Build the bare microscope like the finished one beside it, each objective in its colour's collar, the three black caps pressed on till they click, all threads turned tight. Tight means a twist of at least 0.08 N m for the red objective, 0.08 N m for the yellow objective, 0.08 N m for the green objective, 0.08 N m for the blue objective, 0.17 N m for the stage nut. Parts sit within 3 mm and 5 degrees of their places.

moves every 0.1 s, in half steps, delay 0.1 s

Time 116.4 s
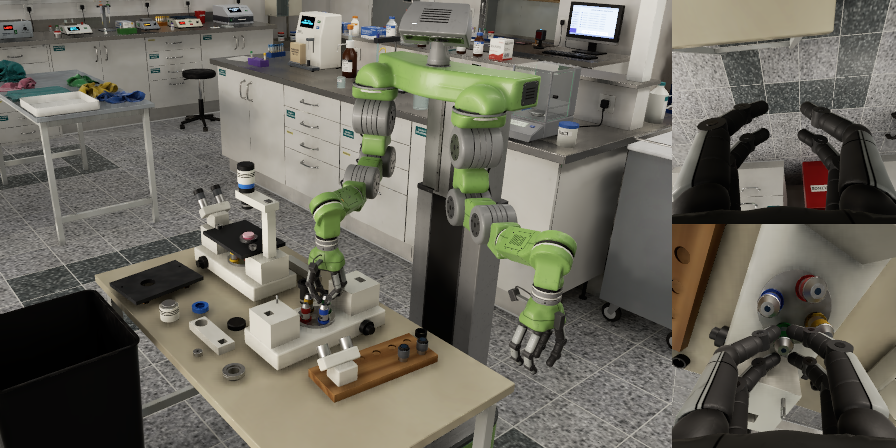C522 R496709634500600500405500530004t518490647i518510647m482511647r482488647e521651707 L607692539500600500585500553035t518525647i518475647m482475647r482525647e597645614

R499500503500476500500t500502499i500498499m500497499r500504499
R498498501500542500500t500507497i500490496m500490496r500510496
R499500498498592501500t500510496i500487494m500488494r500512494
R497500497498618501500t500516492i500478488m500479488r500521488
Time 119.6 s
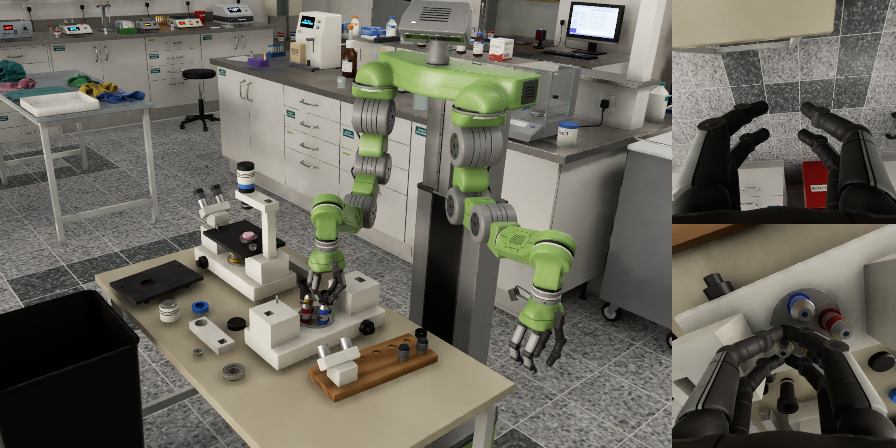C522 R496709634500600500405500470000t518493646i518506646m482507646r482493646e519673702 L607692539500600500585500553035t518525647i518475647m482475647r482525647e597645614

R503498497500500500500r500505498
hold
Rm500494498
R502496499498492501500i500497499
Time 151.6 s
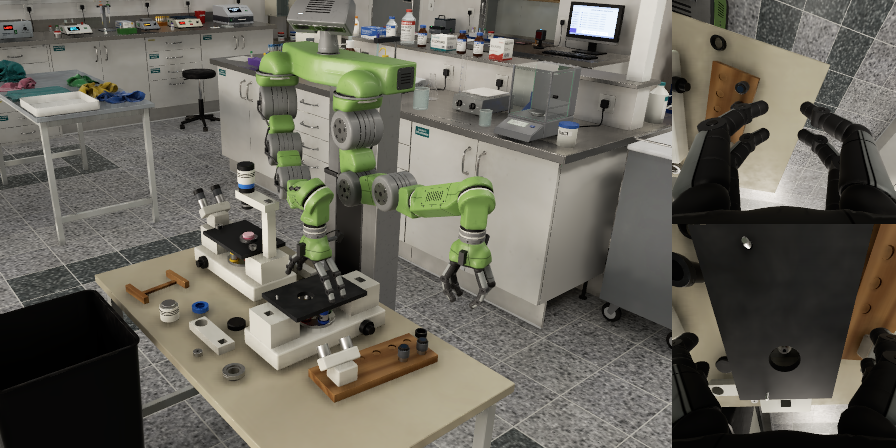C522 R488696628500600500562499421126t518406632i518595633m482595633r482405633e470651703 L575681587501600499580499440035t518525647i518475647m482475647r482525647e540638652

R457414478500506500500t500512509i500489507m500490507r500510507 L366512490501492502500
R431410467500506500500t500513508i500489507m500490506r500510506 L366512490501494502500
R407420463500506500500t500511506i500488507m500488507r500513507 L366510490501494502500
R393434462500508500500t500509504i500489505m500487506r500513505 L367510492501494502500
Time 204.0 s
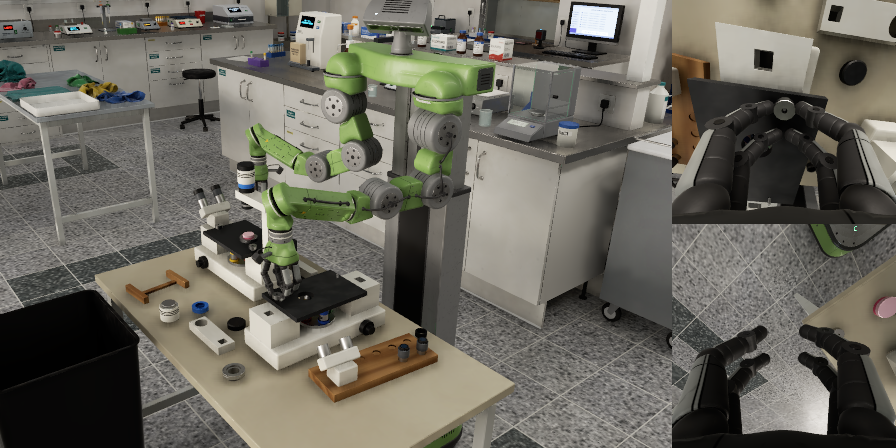C522 R432712820500600500504500400035t518474646i518525647m482525647r482474647e493662774 L467698622500600500429500571022t519519646i518481647m482492647r482508647e532648662

Lt500488496i500518493m500516492r500484492
Lt500476489i500534482m500531479r500469479
L504498500501504502500t500468482i500544470m500540466r500460466
L505498498501518502500i500543471r500461468
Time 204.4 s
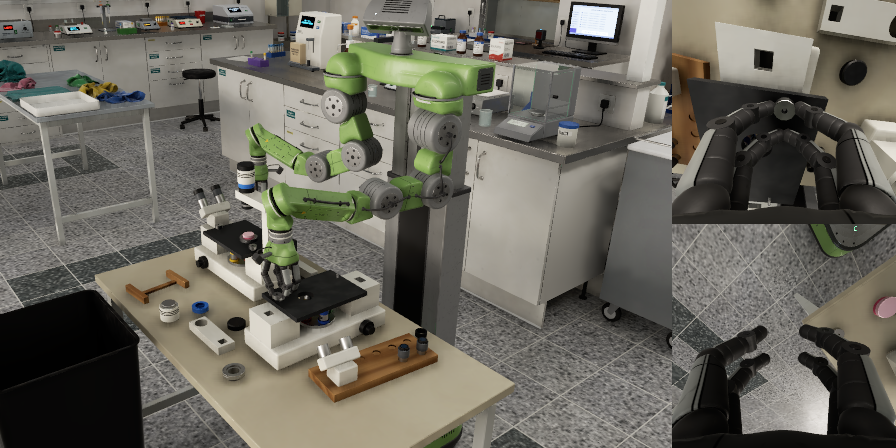C522 R432712820500600500504500400035t518474646i518525647m482525647r482474647e493662774 L467698622500600500430500571017t518517646i518484646m482495646r482505646e532648662

L507498497500536500500t500469482i500544471m500540468r500461468
L506498495500544500500t500469483r500461469
L506498495500544500500
L505498496498528501500
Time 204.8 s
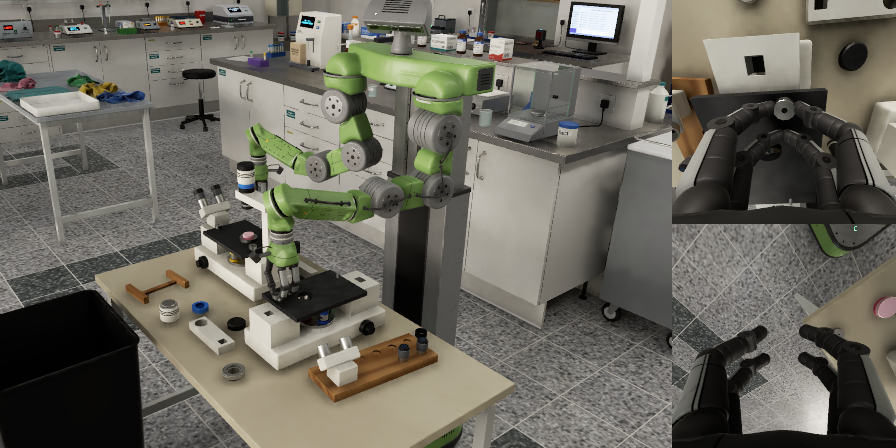C522 R432712820500600500504500400035t518474646i518525647m482525647r482474647e493662774 L468699621500600500449500586016t519516645i518484646m482496645r482505645e533647661

L504498498498512501500
hold
hold
L503498497500520500500
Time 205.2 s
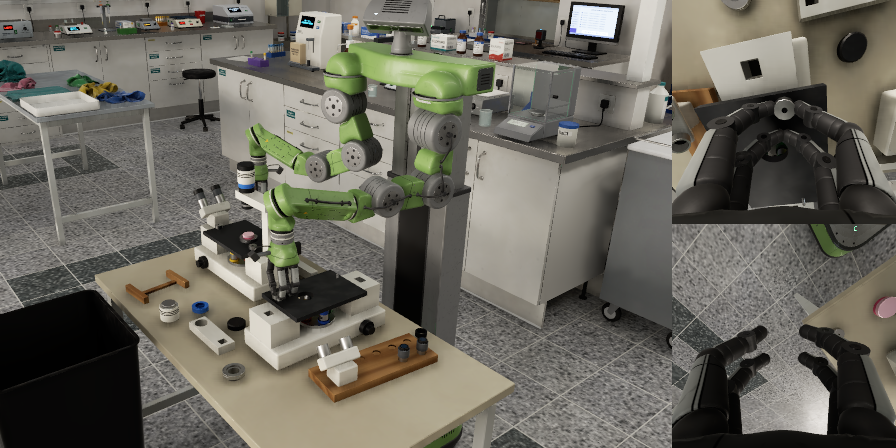C522 R432712820500600500504500400035t518474646i518525647m482525647r482474647e493662774 L468699621500600500456500590016t520516645i518484646m482496645r482505645e533646662

L504498494500538500500
L505498496500532500500
hold
hold
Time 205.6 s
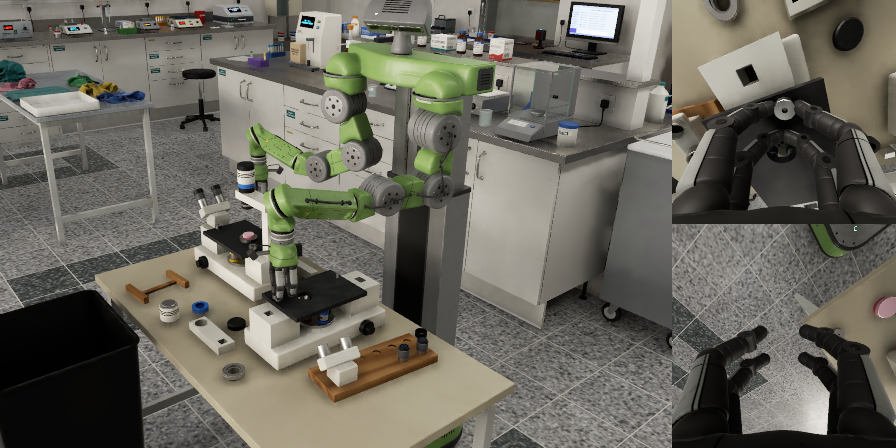C522 R432712820500600500504500400035t518474646i518525647m482525647r482474647e493662774 L468698620500600500472500596016t520516645i518484646m482496645r482505645e533645661

Lt498476488i501535481m500532478r500468478
Lt499492497i500513495m500512494r500488494
Lt500501500i500500501m500500501r500500501
Lt500501500i500499500m500499500r500501500
Lt500501499i500499499m500499499r500501499
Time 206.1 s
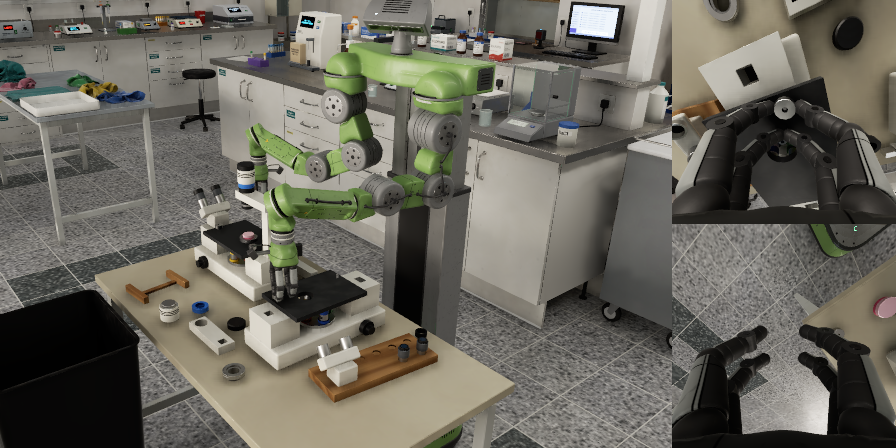C522 R432712820500600500504500400035t518474646i518525647m482525647r482474647e493662774 L468698620500600500472501596020t521518646i518482647m482494647r482506646e533645661

Lt500501500i500499499m500499499r500501499
Lt500505500i500495500m500494500r500506500
Lt499511501i500490500m500484501r500516501
Lt498509501i500492501m500484501r500516501
Lt498503500i500497500m500488500
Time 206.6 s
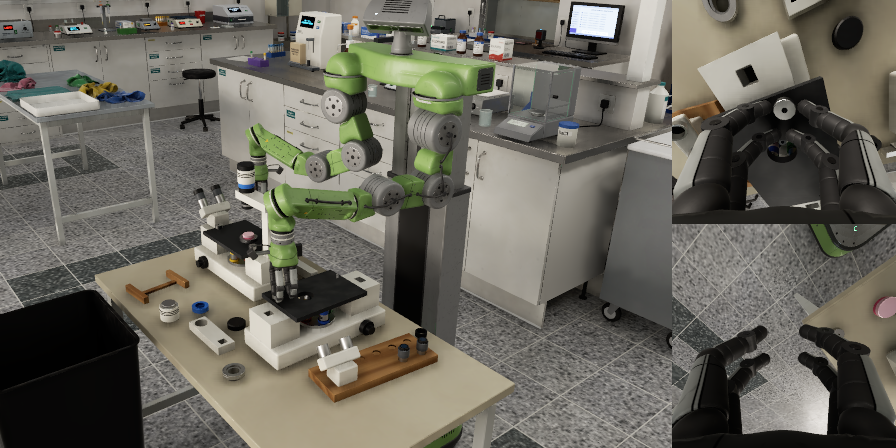C522 R432712820500600500504500400035t518474646i518525647m482525647r482474647e493662774 L468698620500600500473500596032t520524646i518476646m482487646r482513646e533645661

Lt499498500i500501500r500506500
Lt500497500i500502500
hold
hold
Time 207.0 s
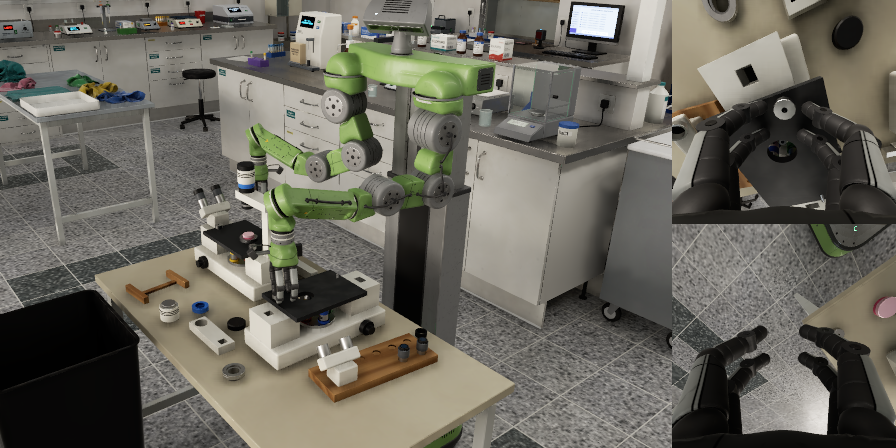C522 R432712820500600500504500400035t518474646i518525647m482525647r482474647e493662774 L468698620500600500473500596036t519526646i518474647m482475646r482525647e533645661

hold
R492508468500488500500 L502480499
R480520437500474500500 L503460497501496502500t500503500i500497500m500496500r500503500
R471532406500462500500 L509444481501478502500t500505500i500495500m500495500r500505500
R466534395501458502500 L520440462500458500500
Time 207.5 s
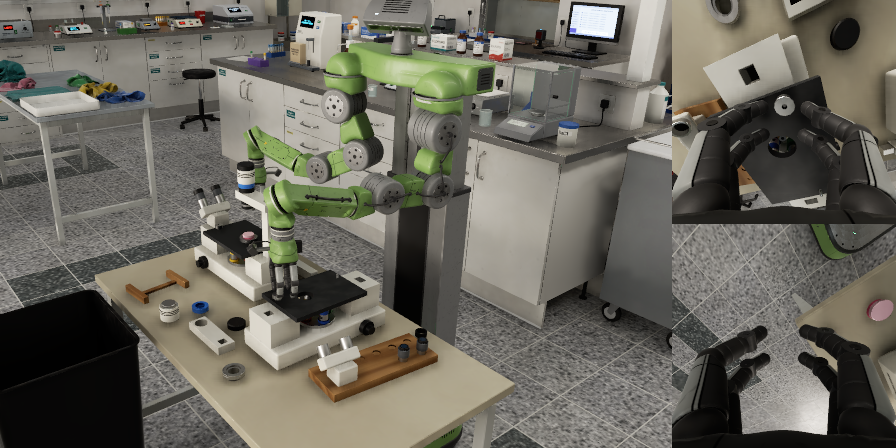C522 R430714814501600500512500401035t518474646i518525647m482525647r482474647e493663772 L468695620500600500472500596036t519526646i518474647m482474646r482526647e533643661

R470532399501462502500 L539438434500436500500
R476524423499470503500 L558444415502422499500
R489512457498482501500 L573456404500416500500m500499500
R497502484 L581468402500416500500
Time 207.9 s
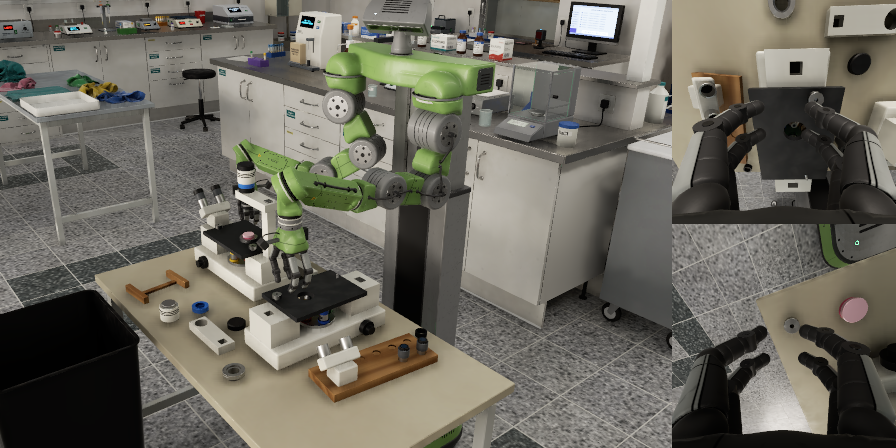C522 R424721795500600501538501407035t518474646i518525647m482525647r482474647e495666767 L475683608500600500436500577045t519531646i518470647m482470646r482530647e534638655

L586480404500416500500
L589486405499418498500
L592492408499418498500
L593494410499416498500
